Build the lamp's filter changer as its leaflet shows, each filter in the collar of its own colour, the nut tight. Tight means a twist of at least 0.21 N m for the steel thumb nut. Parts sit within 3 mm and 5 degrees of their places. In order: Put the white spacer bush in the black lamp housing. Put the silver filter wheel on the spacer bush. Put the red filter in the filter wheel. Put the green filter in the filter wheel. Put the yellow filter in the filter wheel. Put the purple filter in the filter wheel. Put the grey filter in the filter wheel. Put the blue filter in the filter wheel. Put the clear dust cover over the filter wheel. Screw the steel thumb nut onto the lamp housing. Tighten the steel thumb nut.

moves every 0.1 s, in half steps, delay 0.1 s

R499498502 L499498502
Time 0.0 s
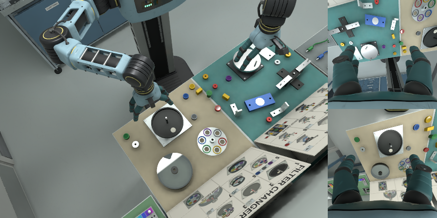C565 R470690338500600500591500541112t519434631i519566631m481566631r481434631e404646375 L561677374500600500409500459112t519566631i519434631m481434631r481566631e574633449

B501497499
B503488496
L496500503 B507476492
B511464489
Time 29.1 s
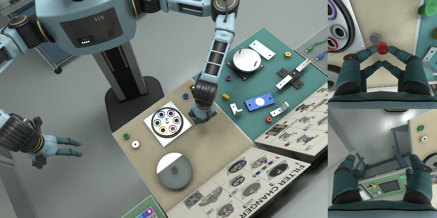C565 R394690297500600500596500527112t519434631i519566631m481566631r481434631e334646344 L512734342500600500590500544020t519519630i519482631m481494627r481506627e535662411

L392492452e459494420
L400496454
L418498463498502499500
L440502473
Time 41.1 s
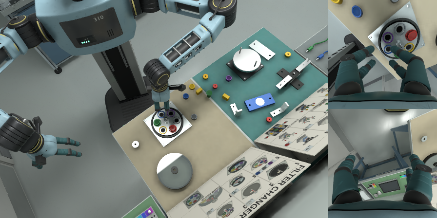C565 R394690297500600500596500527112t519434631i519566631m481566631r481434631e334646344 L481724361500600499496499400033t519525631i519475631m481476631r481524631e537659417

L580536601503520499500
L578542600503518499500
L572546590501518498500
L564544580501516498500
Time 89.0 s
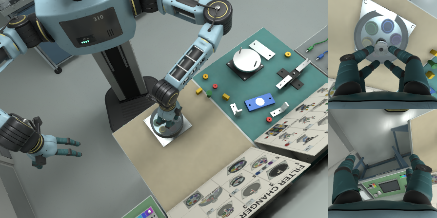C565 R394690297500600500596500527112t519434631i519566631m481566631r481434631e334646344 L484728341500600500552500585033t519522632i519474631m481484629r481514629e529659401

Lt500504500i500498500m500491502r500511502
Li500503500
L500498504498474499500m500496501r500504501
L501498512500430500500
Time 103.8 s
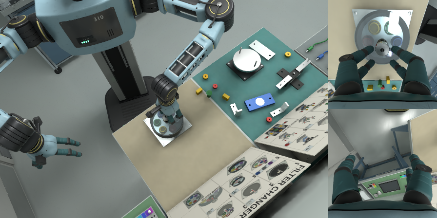C565 R394690297500600500596500527112t519434631i519566631m481566631r481434631e334646344 L483728346500600500425500566036t518526631i519474631m481474631r481526631e531658404

L479500512500354500500
L477500507500356500500e493496488
L477498502500356500500e490494484
L478498496500356500500e487492480
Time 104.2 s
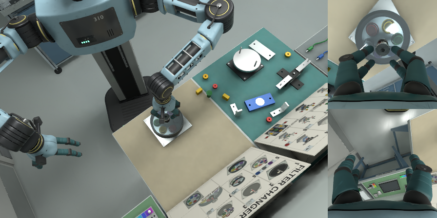C565 R394690297500600500596500527112t519434631i519566631m481566631r481434631e334646344 L480728348500600500400500498036t518526631i519474631m481474631r481526631e531659404

L478498491500354500500
L482498487500354500500
L484498483500354500500
L489500481500354500500
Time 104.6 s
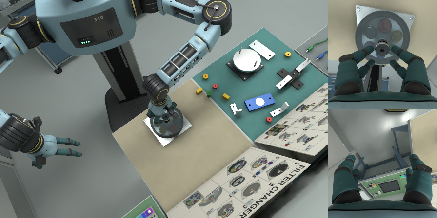C565 R394690297500600500596500527112t519434631i519566631m481566631r481434631e334646344 L476728345500600500444500417036t518526631i519474631m481474631r481526631e528658400

L493500481500354500500e485496480
L499500479500356500500
L503498479500356500500
L507498481500356500500
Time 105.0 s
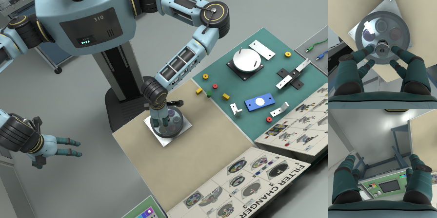C565 R394690297500600500596500527112t519434631i519566631m481566631r481434631e334646344 L475728342500600500514500401036t518526631i519474631m481474631r481526631e527657398

L512498484500354500500
L518500486500354500500
L520500490500354500500e500498500
L520500494501354498500e503496504
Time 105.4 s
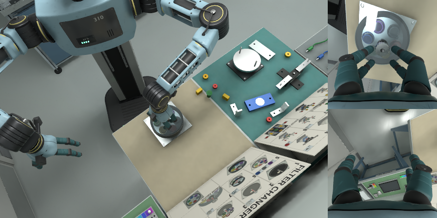C565 R394690297500600500596500527112t519434631i519566631m481566631r481434631e334646344 L478728339499600500589501455036t518526631i519474631m481474631r481526631e526658397

L522498500501354498500e504490506
L519498502501380498500t500494499i500504500m500505499r500496500
L513498502498426499500m500505499
Lt500494500i500504500m500505500r500496500
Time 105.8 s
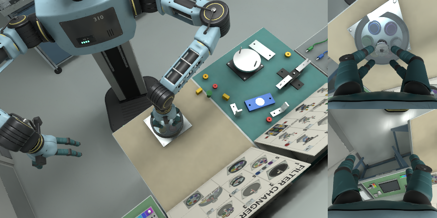C565 R394690297500600500596500527112t519434631i519566631m481566631r481434631e334646344 L481728338500600500597500525030t518522631i519476631m481477631r481523631e527656398

Lt500496500i500504500m500504500r500496500
Li500501500m500504500r500496500
Lt500496498i500507498m500506498r500494498
Lt500492497i500514496m500512496r500488496
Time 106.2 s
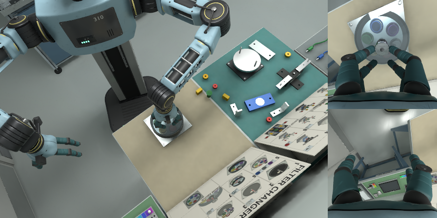C565 R394690297500600500596500527112t519434631i519566631m481566631r481434631e334646344 L481728338500600500596500528026t518520631i519478631m481482631r481519631e527656398

Lt500488495i500520492m500516493r500483493
L495500502500524500500t500489496i500519493r500486495
L488500503500570500500t500487496i500520493m500510496r500490496
L480498504500612500500m500505499
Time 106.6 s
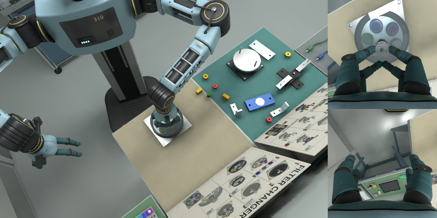C565 R394690297500600500596500527112t519434631i519566631m481566631r481434631e334646344 L481728338500600500598500522024t519519630i519479630m481493626r481506626e527657398

L477498507500636500500
L477498511500644500500i500520493r500496498
L480500515500644500500e495500493
L482500518500646500500
